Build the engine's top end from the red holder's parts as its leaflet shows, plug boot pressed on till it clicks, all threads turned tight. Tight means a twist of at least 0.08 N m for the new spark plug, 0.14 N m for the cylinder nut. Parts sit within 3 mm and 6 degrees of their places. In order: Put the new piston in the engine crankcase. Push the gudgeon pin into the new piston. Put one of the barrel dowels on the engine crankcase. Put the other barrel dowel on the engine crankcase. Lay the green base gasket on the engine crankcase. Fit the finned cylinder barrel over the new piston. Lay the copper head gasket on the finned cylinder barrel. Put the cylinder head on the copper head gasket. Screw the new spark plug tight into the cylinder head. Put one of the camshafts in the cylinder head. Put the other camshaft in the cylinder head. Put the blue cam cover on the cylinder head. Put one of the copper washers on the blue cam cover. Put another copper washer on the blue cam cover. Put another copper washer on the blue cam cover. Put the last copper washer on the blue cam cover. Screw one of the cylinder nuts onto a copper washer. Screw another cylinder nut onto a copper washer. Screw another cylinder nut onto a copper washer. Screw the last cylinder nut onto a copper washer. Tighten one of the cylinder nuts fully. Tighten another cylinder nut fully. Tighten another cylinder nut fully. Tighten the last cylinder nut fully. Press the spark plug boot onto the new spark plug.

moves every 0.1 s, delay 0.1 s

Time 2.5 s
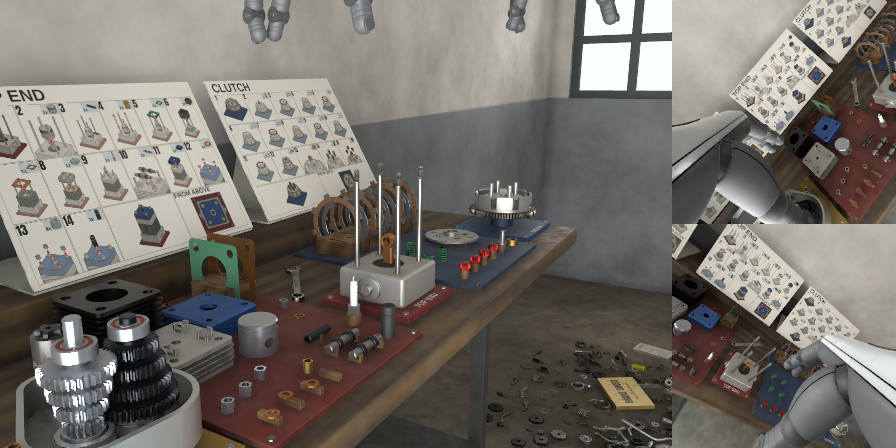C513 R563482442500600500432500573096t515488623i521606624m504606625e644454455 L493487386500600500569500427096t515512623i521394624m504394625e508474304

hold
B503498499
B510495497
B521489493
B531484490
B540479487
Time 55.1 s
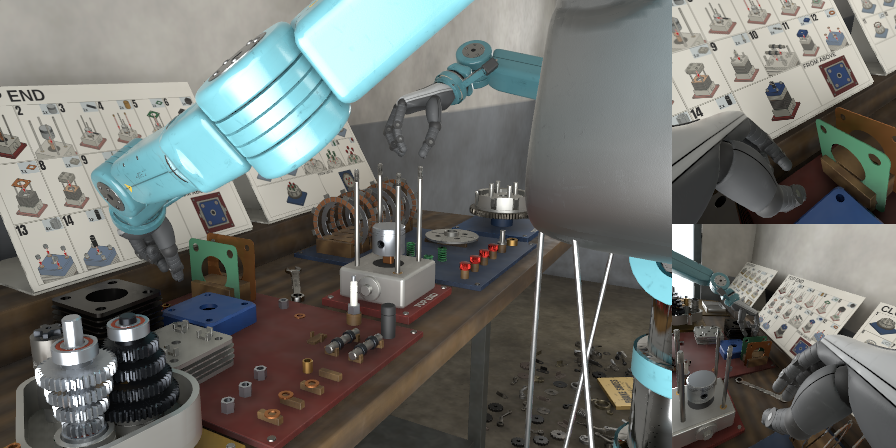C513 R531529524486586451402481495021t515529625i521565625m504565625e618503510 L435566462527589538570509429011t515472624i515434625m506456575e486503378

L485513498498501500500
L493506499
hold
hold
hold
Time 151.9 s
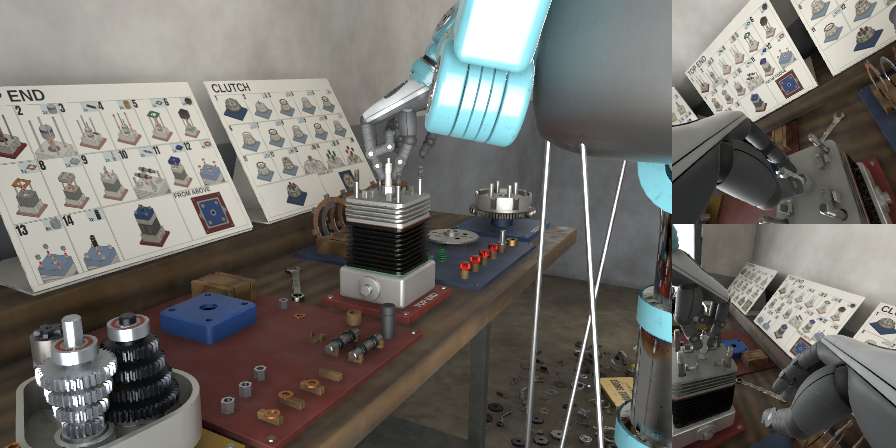C513 R531529524486586451402481495021t515529625i521565625m504565625e611476505 L517533483500600500597500476000t516463624i517444626m506455563e531502405

L500500500500539499500
L500500500500549499500e455492468
L500500499500553500500
L500501499500554500500
L500501499500554499500
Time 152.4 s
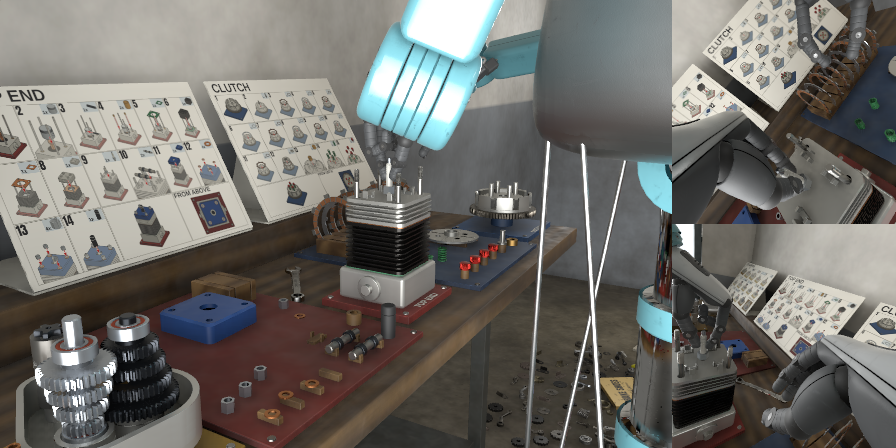C513 R531529524486586451402481495021t515529625i521565625m504565625e611476505 L517533483499600499549500413000t516463624i517444626m506455563e509497391

L500500499500554499500
L499501499500554499500
L499501499500554499500
L499501499499554499500
L498501500499554499500
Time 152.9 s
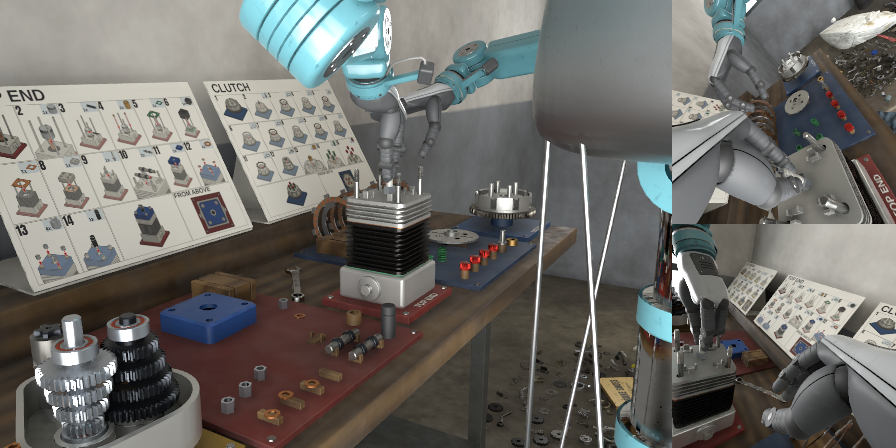C513 R531529524486586451402481495021t515529625i521565625m504565625e611476505 L517533483499600500452500412000t516463624i517444626m506455563e489481394

L499501500499554499500
L499500500500555500500
L499500500500555500500
L499501501500555500500
L499501501500555501500
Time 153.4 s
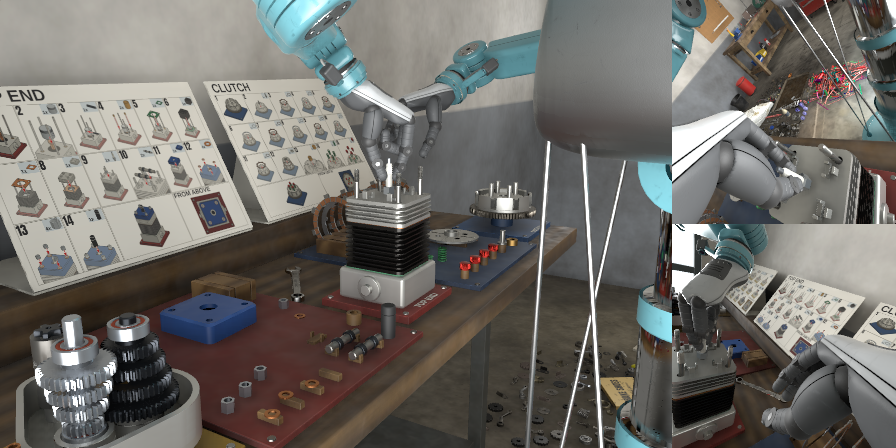C513 R531529524486586451402481495021t515529625i521565625m504565625e611476505 L517533483501600500400501493000t516463624i517444626m506455563e492474418

L499500500500555501500
L499500501500555501500
L499501501500554501500
L500500501500554501500e526483532
L500500501500551501500
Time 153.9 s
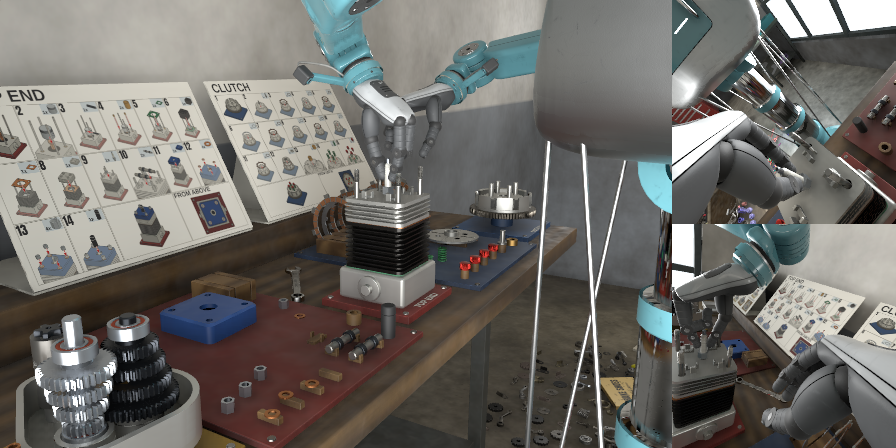C513 R531529524486586451402482495021t515529625i521565625m504565625e611476505 L517533483501600500441501581000t516463624i517444626m506455563e506466440

L499500501500532501500
hold
L499500500500502500500
hold
L500500501
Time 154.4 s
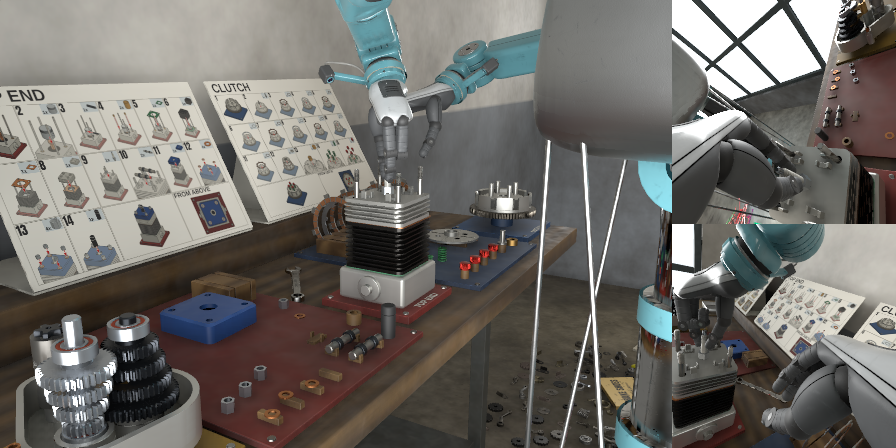C513 R531529524486586451402481495021t515529625i521565625m504565625e611476505 L517533483501600499477501597000t516463624i517444626m506455563e509464443

hold
Lt502490497i501513495
L499501500501498500500t500497499i500505499
L500500500500495500500t500501500i500499500
L500500501500489500500t500501500i501499500
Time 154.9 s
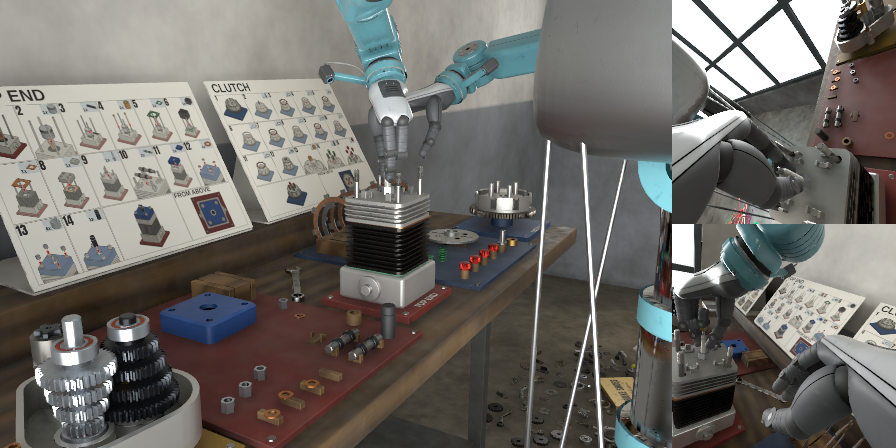C513 R531529524486586451402481495021t515529625i521565625m504565625e611476505 L517533483500600500475500597000t516463624i516443626m506455563e509464443

L500501501500481500500t500502500i500498500e494500495
L500501500500467500500t500502500i500498500
L500500500500455500500t500505500i499495499m500500502
L499500499500451500500t500504500
L499500499500450500500i499497499m500501507e470511463
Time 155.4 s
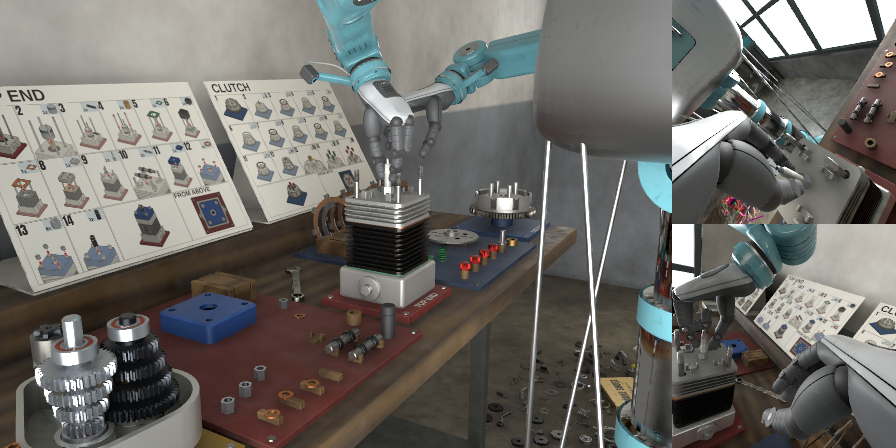C513 R531529524486586451402481495021t515529625i521565625m504565625e611476505 L517533483500600500427500568006t516467624i517439626m506455564e501467435

L500500499500450500500i499499500m500501504
L500500499500450500500m500501507
L500500499500449499500m500500505
L500500499501449499500m500500505
L500501499501450500500
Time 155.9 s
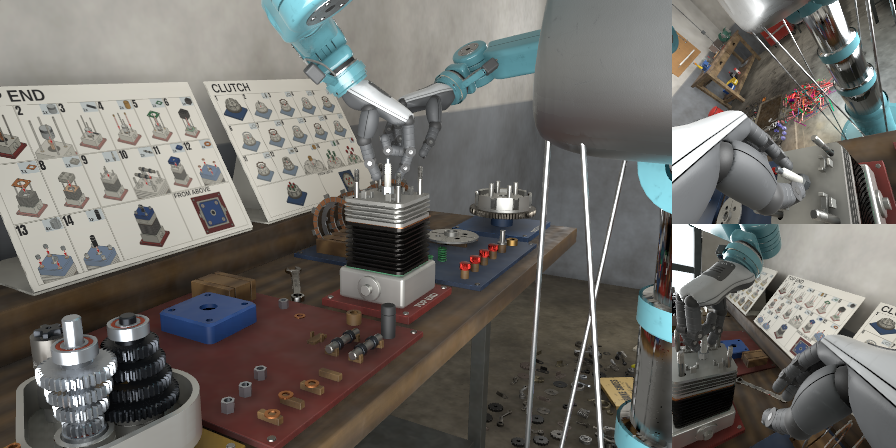C513 R531529524486586451402481495021t515529625i521565625m504565625e611476505 L517533483500600499402500481008t516469624i516436625m506457572e488474410

L501501499500450500500e489504458
L501500500500451499500
L502500500500452499500e505515469
L502500500500451500500
L501500499500449500500e523528481
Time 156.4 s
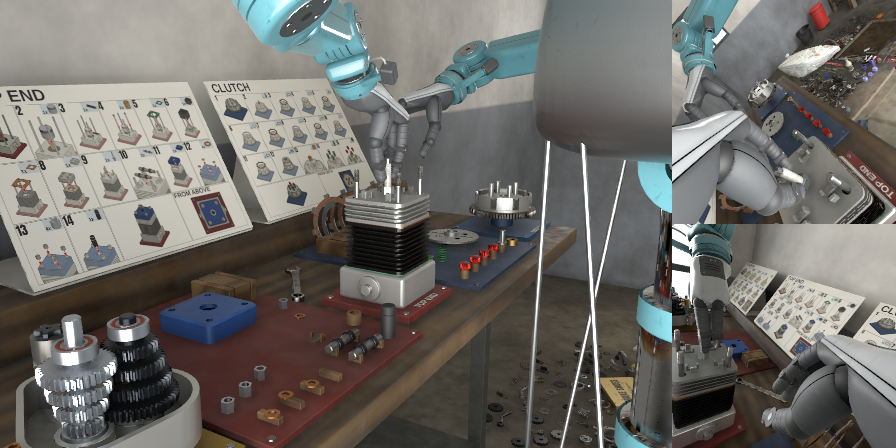C513 R531529524486586451402481495021t515529625i521565625m504565625e611476505 L517534483500600499455499411008t516469624i516436625m506457574e488480392

L501500500501449500500
L500501501500449500500
L500501501500449501500
L500501500499448501500
L500500500499448500500
